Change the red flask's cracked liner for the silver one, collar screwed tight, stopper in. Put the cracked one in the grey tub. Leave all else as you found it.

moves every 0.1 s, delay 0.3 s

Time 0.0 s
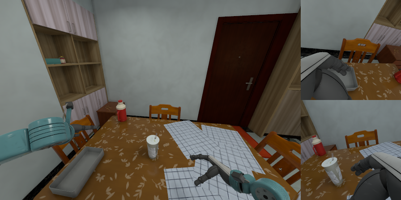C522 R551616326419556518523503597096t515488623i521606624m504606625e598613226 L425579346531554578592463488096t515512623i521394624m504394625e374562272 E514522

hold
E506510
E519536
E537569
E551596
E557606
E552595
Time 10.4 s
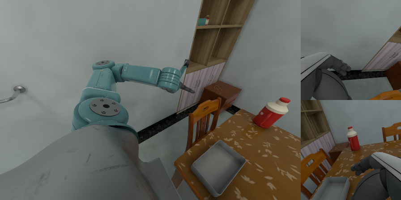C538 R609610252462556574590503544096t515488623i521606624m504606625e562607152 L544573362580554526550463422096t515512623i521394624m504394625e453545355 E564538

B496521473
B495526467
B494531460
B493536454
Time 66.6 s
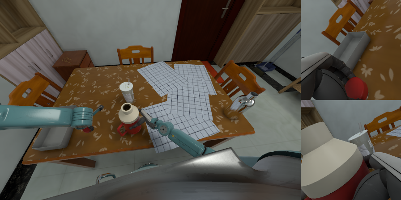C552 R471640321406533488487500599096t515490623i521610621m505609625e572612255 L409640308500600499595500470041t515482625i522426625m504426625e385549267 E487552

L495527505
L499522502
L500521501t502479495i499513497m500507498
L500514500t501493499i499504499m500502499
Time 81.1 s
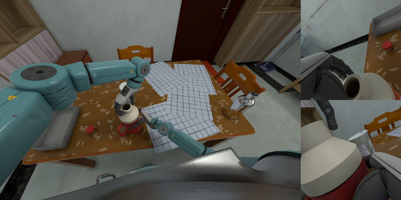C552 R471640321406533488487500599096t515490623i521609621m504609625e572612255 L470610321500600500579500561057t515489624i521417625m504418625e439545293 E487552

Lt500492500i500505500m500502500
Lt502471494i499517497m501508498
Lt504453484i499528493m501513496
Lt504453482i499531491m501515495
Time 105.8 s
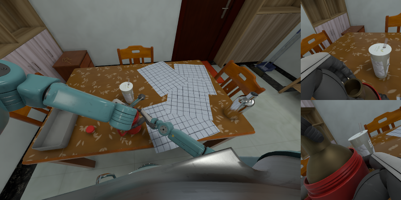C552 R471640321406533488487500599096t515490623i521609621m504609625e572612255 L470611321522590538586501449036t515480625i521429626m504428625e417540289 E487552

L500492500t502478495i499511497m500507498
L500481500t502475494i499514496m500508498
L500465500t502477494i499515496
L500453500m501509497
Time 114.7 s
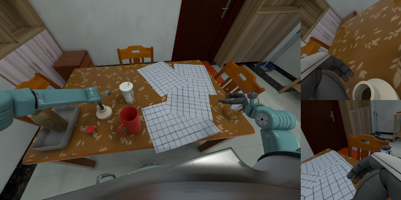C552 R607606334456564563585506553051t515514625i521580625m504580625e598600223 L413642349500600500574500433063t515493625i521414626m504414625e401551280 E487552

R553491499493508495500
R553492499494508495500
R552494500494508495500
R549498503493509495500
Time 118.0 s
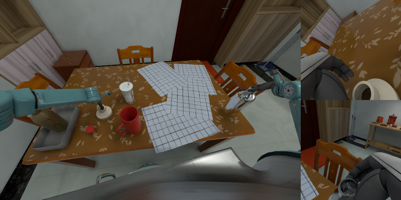C552 R639599347476582552591500542033t514523624i521570625m504572625e619585243 L413642349500600500574500433063t515493625i521414626m504414625e401551280 E487552

R445485503500486501500e501498509
R445485502500486500500e503496511
R446484501500486500500e505493513
R445485500500486501500e504492516
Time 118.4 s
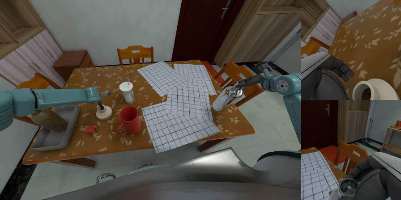C552 R615592348467582546581500558033t514523624i521570625m504571625e619584245 L413642349500600500574500433063t515493625i521414626m504414625e401551280 E487552

R445485500500486501500
R445485499500486500500
R446485498500486500500t504524493
R446484497500486501500
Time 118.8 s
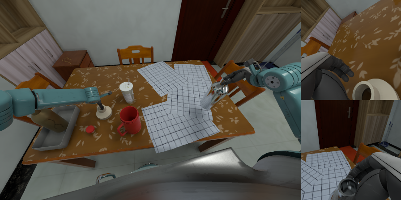C552 R592586348458582539568500573033t514523624i521570625m504571625e621581252 L413642349500600500574500433063t515493625i521414626m504414625e401551280 E487552

R445484496500486501500e503483530
R445484495500486501500e499483533
R446484494500486500500e495486536
R446484493500486500500e487493539
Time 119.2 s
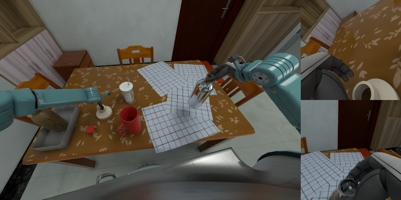C552 R568580347452582530552500585033t515523624i521570625m504571625e624573263 L413642349500600500574500433063t515493625i521414626m504414625e401551280 E487552

R446484492500486501500e478503541
R445483491500486501500e470509542
R446484490500486501500e464510541
R446484489500486501500e460507540
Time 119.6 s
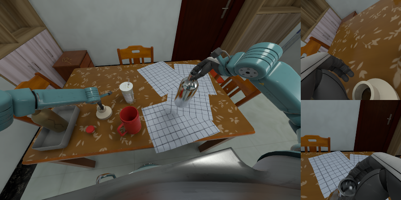C552 R545574343447583519534500594033t515523624i521570625m504571625e618570279 L413642349500600500574500433063t515493625i521414626m504414625e401551280 E487552

R446484488500486500500e458504538
R446483487500485500500e456500535
R447483486500485501500e455497531
R447484485500486501500e455495528
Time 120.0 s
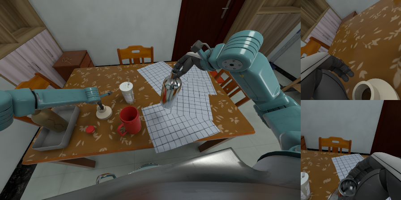C552 R522567338444582508514500599033t515523624i521570625m504571625e602574296 L413642348500600500574500433063t515493625i521414626m504414625e401551280 E487552

R447485484500486500500e456491525
R448485483500486500500e463482522
R449486482500486501500e464481519
R450488483500487501500e462487514
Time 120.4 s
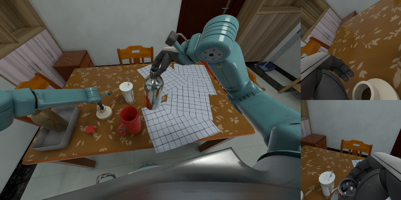C552 R499561331444583496493500600033t515523624i521570625m504571625e582571309 L413642348500600500574500433063t515493625i521414626m504414625e401551280 E487552

R452493484500487501500e460493509
R460501487500489501500
R473512491500493501500
R487518495500497501500
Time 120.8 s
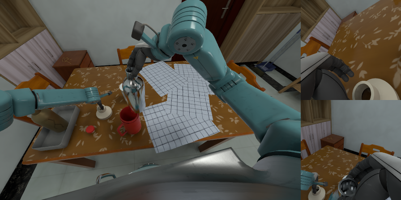C552 R478557324445582485474501596033t515523624i521570625m504571625e566565315 L413642349500600500574500433063t515493625i521414626m504414625e401551280 E487552

R496521498
R500516499
R500508500
hold
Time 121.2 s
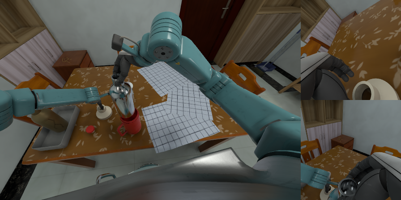C552 R470563321446582481467500595033t515523624i521570625m504571625e562569314 L413642348500600500574500433063t515493625i521414626m504414625e401551280 E487552

hold
hold
R504499503
R506501505
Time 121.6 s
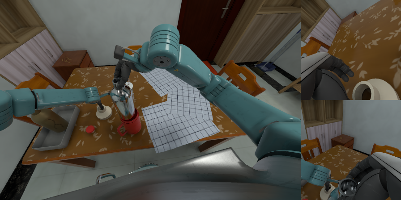C552 R470565321446582481467500595033t515523624i521570625m504571625e563570313 L413642348500600500574500433063t515493625i521414626m504414625e401551280 E487552

R504506504t504523494
R501512501
R500517500
R500520500
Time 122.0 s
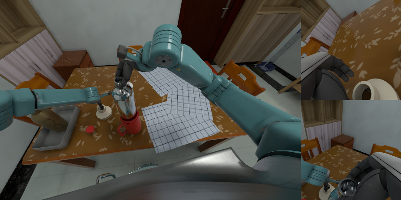C552 R472567322446582481467500595033t515523624i521570625m504571625e565571313 L413642348500600500574500433063t515493625i521414626m504414625e401551280 E487552

R500528499e507518489
R499536499e508522485
R498542499e509523483
R498545500
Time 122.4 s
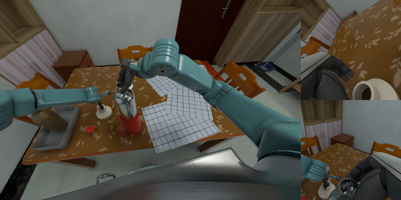C552 R472576322446582481467500595033t516522624i521570625m504571625e568576310 L413642348500600500574500433063t515493625i521414626m504414625e401551280 E487552

R498546500
R498545500
R498540500
R499533499
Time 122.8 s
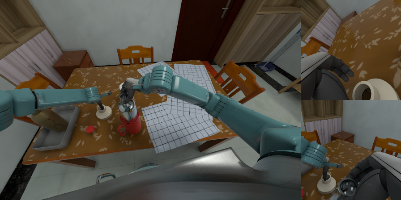C552 R471595322446582481467500594033t516522624i521570625m504571625e572586302 L413642349500600500574500433063t515493625i521414626m504414625e401551280 E487552

R500524499t502524493m500491497
R500516500
R500507500
hold
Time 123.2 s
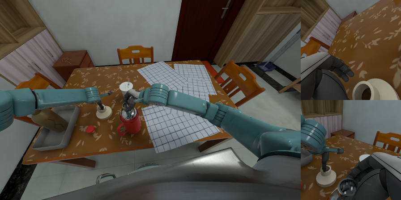C552 R470610322446582481467500595033t516522624i521570625m504571625e574591297 L413642349500600500574500433063t515493625i521414626m504414625e401551280 E487552

hold
hold
hold
Rt500512498i500492498m500496499
R500500501t499500500i500499500m500499500
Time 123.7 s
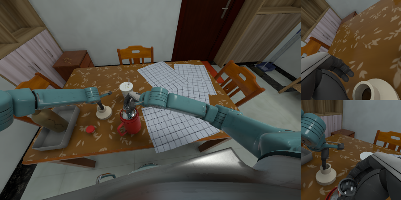C552 R470611322446582481467500595033t516522624i521570625m504571625e575591297 L413642349500600500574500433063t515493625i521414626m504414625e401551280 E487552

Rt500499500i500501500m500501500
R499499500t500499500i500502500m500502500
R499492500t500499500i500503500m500503500
R500483500t500499500i500503500m500503500
R502475501500500501500t500493499i500509500m500508500
R505473502500500503500t500497499i500503500m500503500e503494505
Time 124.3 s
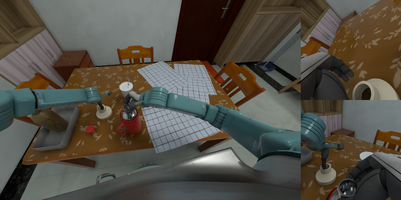C552 R470610322446582481467500595038t516519625i521572625m504573625e574591297 L413642349500600500574500433063t515493625i521414626m504414625e401551280 E487552

R513489505498501508500t500494500i500507500m500507500e518502493
R521510508496501512500t499492500i500509500m500510500e534508480
R526526509495502515500t499487500i500515500m500515500
R527533508495502517500t500484500i500517500m500518500
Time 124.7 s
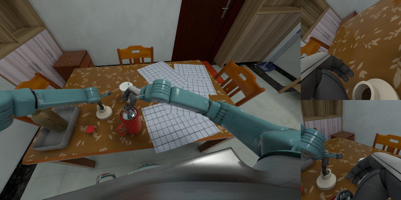C552 R473601323442579481468499595049t516514624i521578626m504578625e577589298 L413642349500600500574500433063t515493625i521414626m504414625e401551280 E487552

R528537506495502517500t500482499i500516499m500518500
R527539505495502516500t500482497i500517497m500518498
R525540504495503516500t500482493i500517493m500518494
R523538502496503515500t500484492i500516492m500515492
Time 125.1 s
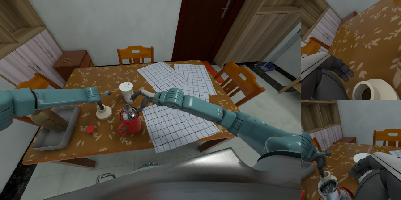C552 R483613326425562477470499596086t515497624i522597626m504599625e593592285 L413642349500600500574500433063t515493625i521414626m504414625e401551280 E487552

R517529501497502511500t500490494m500509495
R511518502498501507500t500495497
R505508502
R502503501500500501500
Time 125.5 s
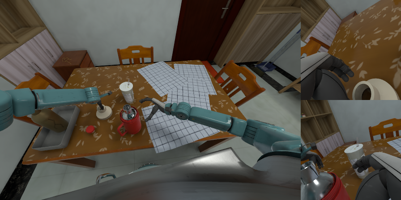C552 R492628327413544477474500597096t515477617i522616618m504618618e601590281 L413642349500600500574500433063t515493625i521414626m504414625e401551280 E487552

hold
hold
R490502496 L500506500
R480505491 L500513500
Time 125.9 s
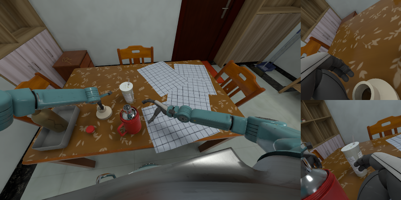C552 R493630328412541477474500597096t515476616i522618617m504619618e601589282 L413642349500600500574500433063t515493625i521414626m504414625e401551280 E487552

R472511489 L500518500
R468514490 L500519500t500498500i500503500m500503500
R466516491 L501518500t500496500i500505500m500505500
R466516491 L500514500t500496500
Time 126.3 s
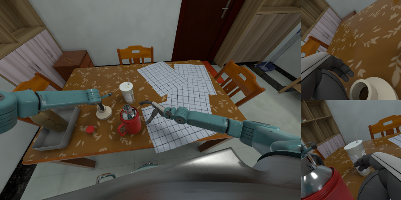C552 R486633325412541476474500597096t515476616i522618617m504619618e596595279 L413647349500600500574500433063t515493625i521414626m504414625e402554280 E487552

R472513493 L500508500t500496500i500505500m500505500
R479509494 Lt500496500i500505500m500505500
R489505497 Lt500496500i500505500m500505500
Lt500501500i499500500m500505500
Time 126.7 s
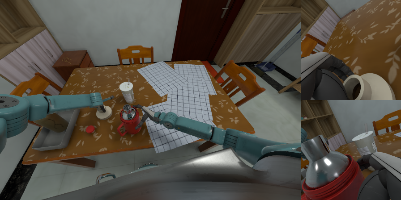C552 R473639321412541476474499597096t515476616i522618617m504619618e583604275 L413652348500600500574500433055t515489625i521419626m504419625e405559281 E487552

Lt500491499i500506499m500502499
Rt500501501i499499500m500497502 Lt502470494i499518496m500508498
Rt500505503m500494503 Lt504452484i499530491m501514495
Rm500494503 Lt505449480i499533489m501517494
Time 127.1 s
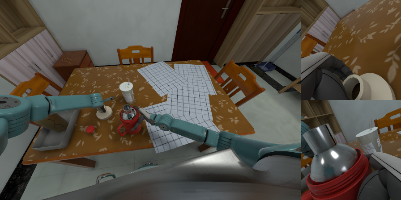C552 R470640321412541477474500597096t515476616i522618617m504619618e580605274 L413653348500600500574500433051t515489625i521422625m504423625e405559281 E487552

Rt500501501i500501500m500495503 Lt505449479i499536488m501520494
Rt500497499m500496503
Rm500496503
Rm500495503
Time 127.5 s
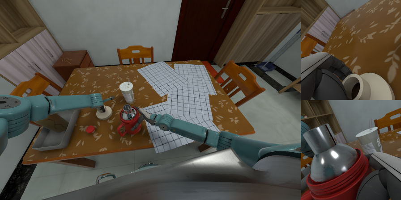C552 R470640321412541477474499597096t515479618i521618617m504612622e580605274 L413653348500600500574500433046t515485624i520423625m504424625e405559281 E487552

Rt501499499m500494502
Rt501502500i500498501m500499500
Rt500521506i500487505m500493500
Rt500540508i500475507m500486501
Rt502552504i499467506m501478501
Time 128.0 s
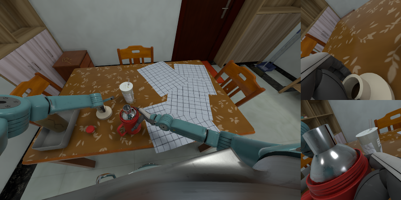C552 R470640321412541477474499597096t515476617i521618617m504608625e580605274 L413653348500600500574500433046t516485624i518423625m503424625e405559281 E487552

Ri499473504m501476501
Rt502543501
Rm500476501
Rt500543501
